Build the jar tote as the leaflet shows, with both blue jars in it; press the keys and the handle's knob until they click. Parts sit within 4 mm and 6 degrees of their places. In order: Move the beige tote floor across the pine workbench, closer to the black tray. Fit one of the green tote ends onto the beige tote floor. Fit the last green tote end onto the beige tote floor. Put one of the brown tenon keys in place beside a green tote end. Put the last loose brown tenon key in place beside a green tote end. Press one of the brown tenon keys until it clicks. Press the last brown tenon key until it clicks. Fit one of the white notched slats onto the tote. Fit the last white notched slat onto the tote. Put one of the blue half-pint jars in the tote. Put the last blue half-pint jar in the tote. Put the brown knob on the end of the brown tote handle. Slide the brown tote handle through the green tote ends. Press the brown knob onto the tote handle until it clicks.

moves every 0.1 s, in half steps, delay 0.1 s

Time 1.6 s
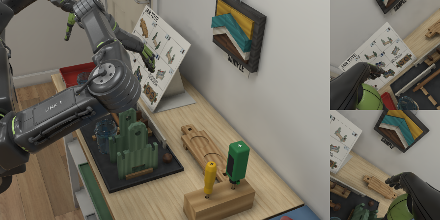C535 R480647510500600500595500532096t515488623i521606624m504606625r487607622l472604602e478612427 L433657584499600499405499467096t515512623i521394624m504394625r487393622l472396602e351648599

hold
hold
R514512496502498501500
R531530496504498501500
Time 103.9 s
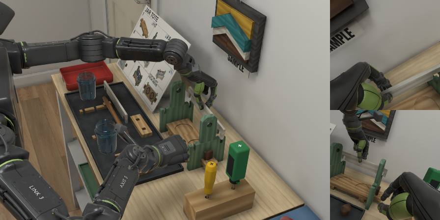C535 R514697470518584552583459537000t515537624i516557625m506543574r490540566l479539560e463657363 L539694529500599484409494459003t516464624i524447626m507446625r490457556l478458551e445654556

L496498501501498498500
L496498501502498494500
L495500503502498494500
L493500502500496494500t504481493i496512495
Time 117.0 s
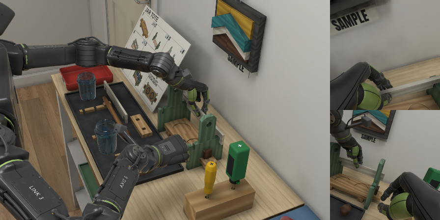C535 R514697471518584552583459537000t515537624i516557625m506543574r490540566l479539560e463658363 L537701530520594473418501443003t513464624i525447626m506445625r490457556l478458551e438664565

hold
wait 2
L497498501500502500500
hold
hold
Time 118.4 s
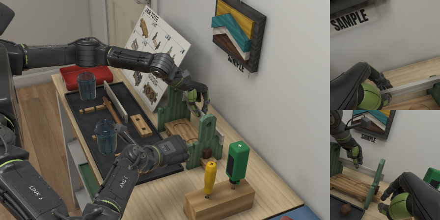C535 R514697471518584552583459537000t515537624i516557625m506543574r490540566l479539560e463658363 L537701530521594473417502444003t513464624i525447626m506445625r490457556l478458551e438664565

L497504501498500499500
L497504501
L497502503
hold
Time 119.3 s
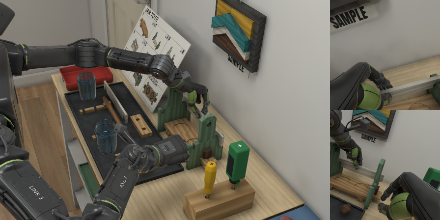C535 R514697470518584552583459537000t515537624i516557625m506543574r490540566l479539560e463658363 L537703530521594473417502444003t513464624i525447626m506445625r490457556l478458551e438666566

L497510503
hold
L497500501
hold
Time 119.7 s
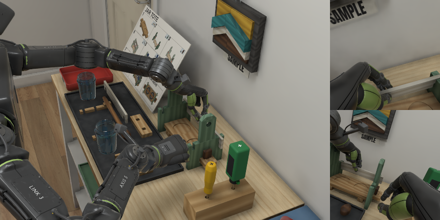C535 R514697471518584552583459537000t515537624i516557625m506543574r490540566l479539560e463658363 L537706530521594472417502444003t514464624i525447626m506445625r490457556l478458551e437666566

hold
Lt501491497i499505498m500505498
Lt500501500i500501500m500501500
Lt500502500i500498500m500498500
Lt500503500i500495500m500496500
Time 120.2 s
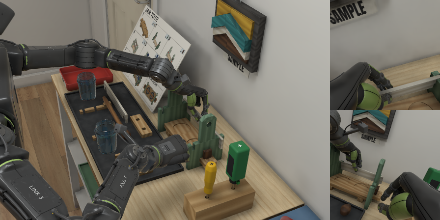C535 R514697471518584552583459537000t515537624i516557625m506543574r490540566l479539560e463658363 L537706530521594472417502444005t514466625i525447626m506444626r490457556l478458551e437666566

Lt500509499i500487499m500489499r500501502l500501501
Lt501509500i500486500m500491500r501503503l501503503
Lt501504500i499492500r500502506l501502505
hold
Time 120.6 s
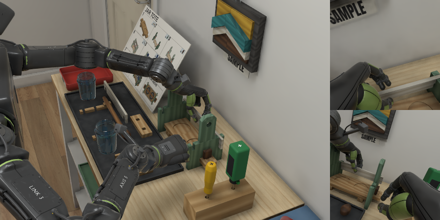C535 R514697471518584552583459537000t515537624i516557625m506543574r490540566l479539560e463658363 L537706530521594472417502444025t514474624i525433626m506434625r490460559l479460553e437666566

Lr500500503l500500502
Lr500500502l500500502
Lr500500502
Lr500500502l500500502
Lr500500502
L499486497r500500502l500500502
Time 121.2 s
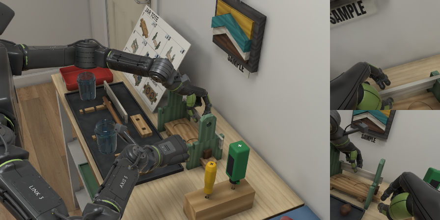C535 R514697471518584552583459537000t515537624i516557625m506543574r490540566l479539560e463658363 L537706530521594472417502444025t515473624i524433626m506434625r490460564l478461558e437666566

L500468494
L501444492l501500501
L498422493501502503500
L485410501503504503500
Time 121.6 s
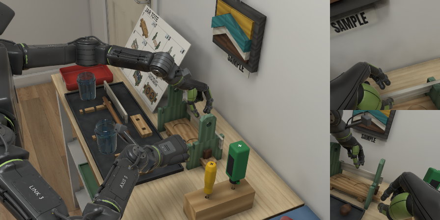C535 R514697471518584552583459537000t515537624i516557625m506543574r490540566l479539560e463658363 L537698528521594472417502444025t515473624i524433626m506434625r490460566l479461559e438664566

L465406518505504504500
L446414537504502506500e475452542
L433426549504504506500
L422442556504504506500
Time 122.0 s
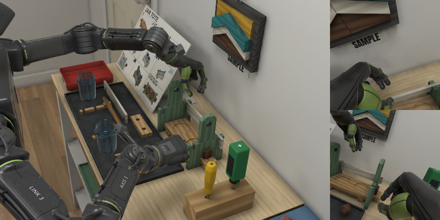C535 R514697470518584552583459537000t515537624i516557625m506543574r490540566l479539560e463658363 L529679533517595475416501446025t515473624i524433626m506434625r490460566l479461560e437654570

L415458558504504506500
L410480556504504508500
L407504553504504508500
L405526551502504507500
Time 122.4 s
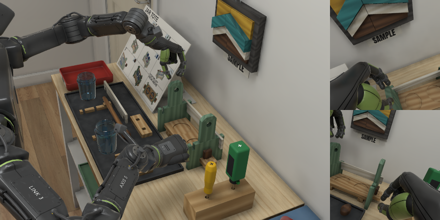C535 R514697471518584552583459537000t515537624i516557625m506543574r490540566l479539560e463658363 L511672545513597478414500449025t515473624i524433626m506434625r490460566l479461560e425650583

L408542548502504507500
L411552546502504507500e418518544
L415558546501506509500e413516541
L417558546501506509500e408514537
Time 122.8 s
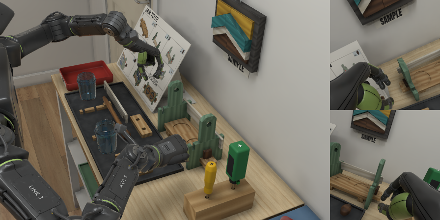C535 R514697471518584552583459537000t515537624i516557625m506543574r490540566l479539560e463658363 L492682555508597479413497451025t515473624i524433626m506434625r490460566l479461560e407655595

Re502496501 L421558548500506506500
L422556552500506506500
L423554555501506509500
L425552555501506509500
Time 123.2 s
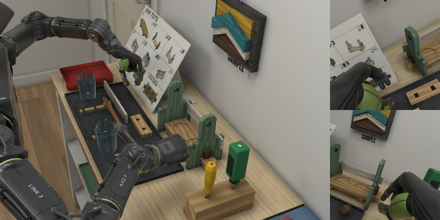C535 R514697471518584552583459537000t515537624i516557625m506543574r490540566l479539560e463657363 L475694566502598479411493455025t515473624i524433626m506434625r490460566l479461560e387657601

L427548554499506508500
L439542545500504506500
L458534532501504504500
L475530519
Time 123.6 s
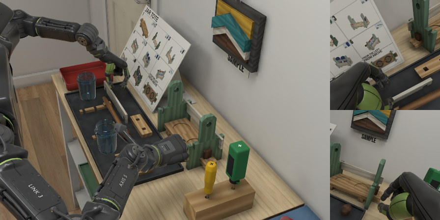C535 R514697471518584552583459537000t515537624i516557625m506543574r490540566l479539560e464657363 L460705576497598479410488459025t515473624i524433626m506434625r490460566l479461560e368655602

L489532507
L498526499
hold
hold
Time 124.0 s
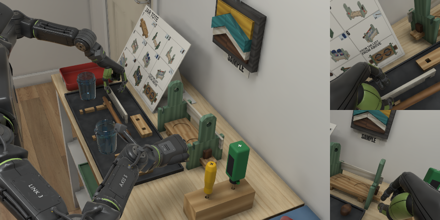C535 R514697471518584552583459537000t515537624i516557625m506543574r490540566l479539560e464657363 L459711578496598479409487460025t515473624i524433626m506434625r490460566l479461560e365656602

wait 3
L499498497
L499498496
hold
hold
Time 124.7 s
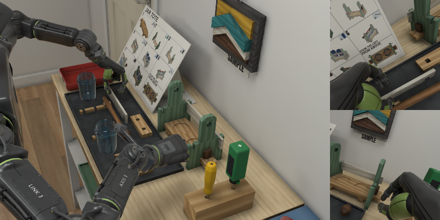C535 R514697471518584552583459537000t515537624i516557625m506543574r490540566l479539560e464657363 L459711578496598480409488459025t515473624i524433626m506434625r490460566l479461560e365656602

hold
L498508499
L498520499
L498526499
L498526499
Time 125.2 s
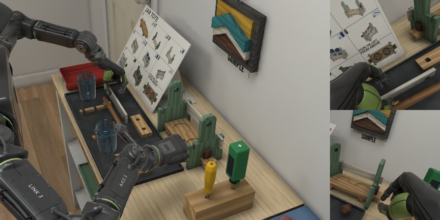C535 R514697471518584552583459537000t515537624i516557625m506543574r490540566l479539560e464657363 L459713578496598480409487459025t515473624i524433626m506434625r490460566l479461560e365656602

L498524499
L498520499
hold
hold
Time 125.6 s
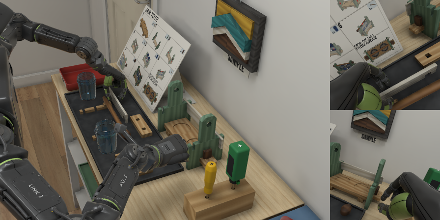C535 R514697471518584552583459537000t515537624i516557625m506543574r490540566l479539560e464657363 L459719578496598480409488459025t515473624i524433626m506434625r490460566l479461560e366658602

L498498499
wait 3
Lt500495500i500506500m500505500
hold
Lt500495500i500507500m500505500
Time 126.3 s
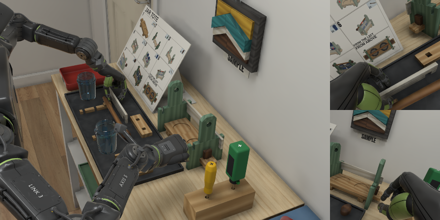C535 R514697471518584552583459537000t515537624i516557625m506543574r490540566l479539560e464657363 L459719578496598480409488459019t515471624i524436626m506436625r490460566l479461560e366658602

Lt500495500i500507500m500505500
Lt500495500i500507500m500505500
Lt500495500i499507500m500505500
Lt500497500i499504499m500505500
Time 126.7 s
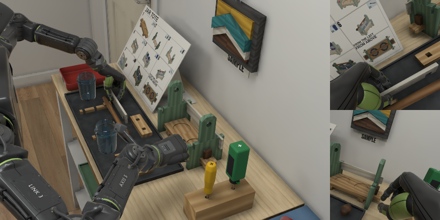C535 R514697471518584552583459537000t515537624i516557625m506543574r490540566l479539560e464657363 L459719578496598480409488459007t515465625i524444626m506443626r490460566l479461560e366658602

Lt500500499i499502499m500506500
Lt501493498i499506498m500502499
Lt502484495i499508498m500504497r500500498l500500498
Lt502477492i498511496m499507495r500500497
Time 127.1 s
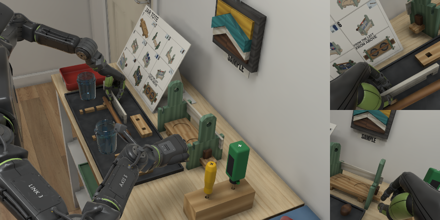C535 R514697471518584552583459537000t515537624i516557625m506543574r490540566l479539560e464657363 L459719578496598480409488459005t515466625i524446626m506446626r490460566l479461559e366658602

Lt502478491i497512495m499508495r500500497l501500497
Lt502478492i496513495m499509495r500500497
L499488497t503479492r500500497l501499498
L499472497r500500497l500500498
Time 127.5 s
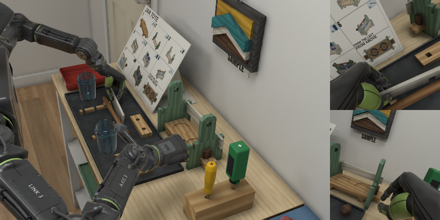C535 R514697471518584552583459537000t515537624i516557625m506543574r490540566l479539560e464657363 L459719578496598479410487459003t514463624i524447626m506445625r490460562l479461556e366658602

L499458497
L498450499r500499497l500500498
L503454491
L513462475
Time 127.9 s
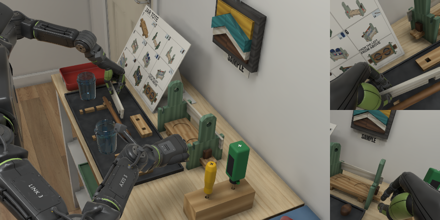C535 R514697471518584552583459537000t515537624i516557625m506543574r490540566l479539560e464657363 L459710578496598480410488459003t514463624i524447626m506445625r490460559l479460554e365656602

L525466451501498503500r500499498l500499498
L537462432
L543458420e588506495
L541458415501498503500r499499499l500499499e594504491
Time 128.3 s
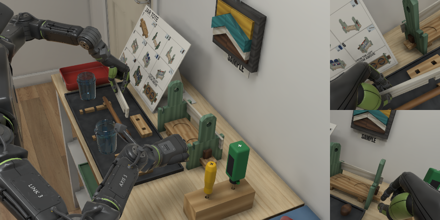C535 R514697471518584552583459537000t515537624i516557625m506543574r490540566l479539560e464657363 L465703567495598480410487458003t514463624i524447626m506445625r490459557l478459552e375658602

L542460413e601504483
L542462411
L545464414
L551466416
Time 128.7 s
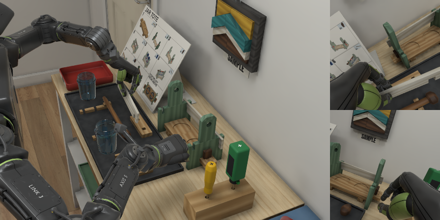C535 R514697471518584552583459537000t515537624i516557625m506543574r490540566l479539560e464657363 L475695548494598481411486457003t514463624i524447626m506445625r490458556l478458551e396659599

L556470420
L562474426
L569476432499500497500e585486442
L575480438e577484439
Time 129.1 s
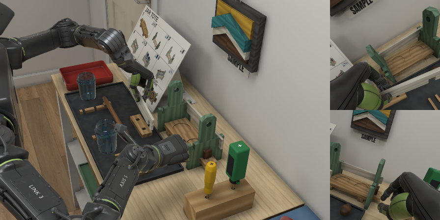C535 R514697471518584552583459537000t515537624i516557625m506543574r490540566l479539560e464657363 L488689531494598481411486457003t514463624i524447626m506445625r490458556l478458551e417658589

L581482445499500497500e569484438
L585486452499500497500
L580488461499500496500
L569492468
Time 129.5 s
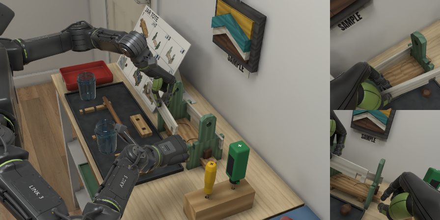C535 R514697471518584552583459537000t515537624i516557625m506543574r490540566l479539560e463657363 L506686520495598480410486458003t514463624i524447626m506445625r490458556l478458551e433654575

L551500481
L526512492
L508524501
L501528503
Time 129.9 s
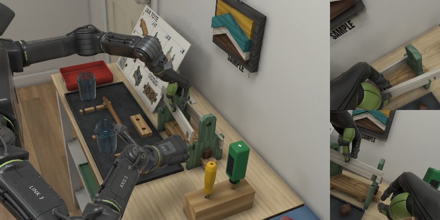C535 R514697470518584552583459537000t515537624i516557625m506543574r490540566l479539560e463657363 L516688516496598480410487458003t514463624i524447626m506445625r490458556l478458551e439654566

L497524503
hold
L497500501
hold
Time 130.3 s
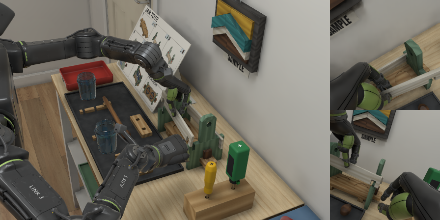C535 R514697471518584552583459537000t515537624i516557625m506543574r490540566l479539560e464657363 L516692516496598480410488458003t514463624i524447626m506445625r490458556l478458551e439657566

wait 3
L497498503
hold
L497498503
hold
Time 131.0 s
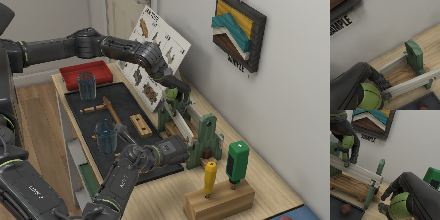C535 R514697470518584552583459537000t515537624i516557625m506543574r490540566l479539560e463657363 L516692516496598480410488458003t514463624i524447626m506445625r490458556l478458551e439657566

hold
L497498501499498496500
L497500501500496494500
L496502501502496494500
L496502501502494494500
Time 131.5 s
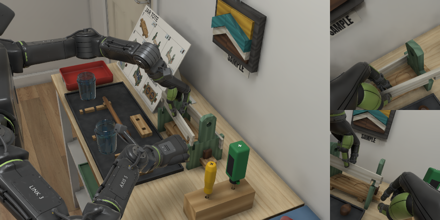C535 R514697470518584552583459537000t515537624i516557625m506543574r490540566l479539560e463657363 L516692516499598480411490456003t514463624i524447626m506445625r490458556l478458551e438657567

L495502503501494492500
L497502503501496492500
L497502501502496494500
L496502501502494494500
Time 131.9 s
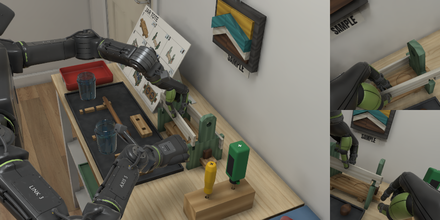C535 R514697470518584552583459537000t515537624i516557625m506543574r490540566l479539560e463657363 L516693516505598481412495453003t514463624i524447626m506445625r490458556l478458551e438658568

L496502501501494492500
L497502503501496492500
L497500501501498496500
hold
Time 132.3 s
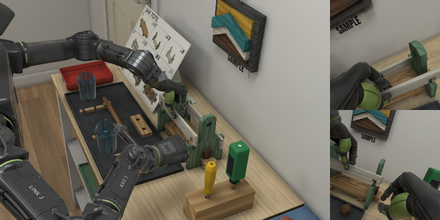C535 R514697470518584552583459537000t515537624i516557625m506543574r490540566l479539560e463657363 L516694516510598482414500450003t514463624i524447626m506445625r490458556l478458551e437660569

hold
hold
L497500501
L497506501
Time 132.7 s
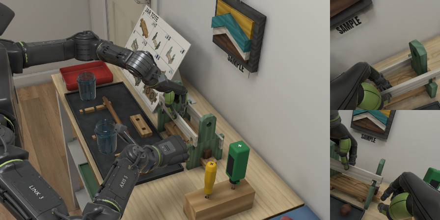C535 R514697470518584552583459537000t515537624i516557625m506543574r490540566l479539560e463657363 L516694516510598483414500449003t514463624i524447626m506445625r490458556l478458551e437660568

L497510501e500500500
L497510501
L497510503t505479492r500499500
L497514501
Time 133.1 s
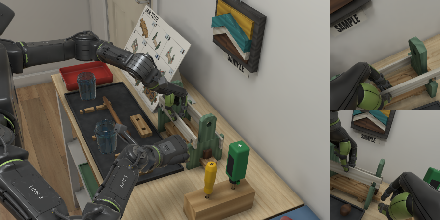C535 R514697470518584552583459537000t515537624i516557625m506543574r490540566l479539560e463657363 L516697516510598483414500449003t514463624i524447626m506445625r490458556l478458551e437660568

L497514501
L497512501
L497506501
hold
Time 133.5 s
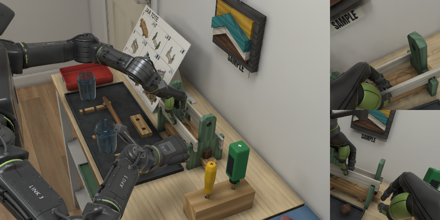C535 R514697471518584552583459537000t515537624i516557625m506543574r490540566l479539560e463657363 L516700516510598483414500449003t515463624i524447626m506445625r490457556l478458551e437662569

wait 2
L497498501
L497498501501500498500
L497498501501502498500
hold
L497500501
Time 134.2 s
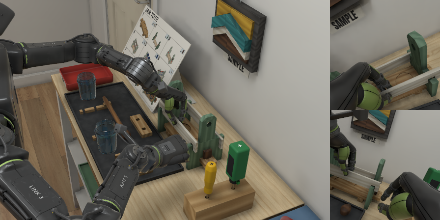C535 R514697470518584552583459537000t515537624i516557625m506543574r490540566l479539560e463657363 L516700516511598483414501450003t515463624i524447626m506445625r490457556l478458551e437662569

L497502501
L497502501
L497504501
L497504501
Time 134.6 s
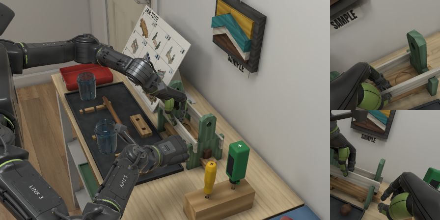C535 R514697470518584552583459537000t515537624i516557625m506543574r490540566l479539560e463657363 L516701516511598483413501450003t515463624i524447626m506445625r490457556l478458551e436662569

hold
hold
L496498501500502500500
hold
L496500499
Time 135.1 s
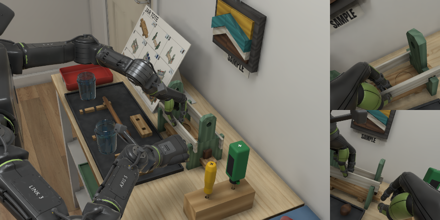C535 R514697470518584552583459537000t515537624i516557625m506543574r490540566l479539560e463657363 L516702516511598483413501450003t515463624i524447626m506445625r490457556l478458551e436663569

L498502499
hold
hold
hold
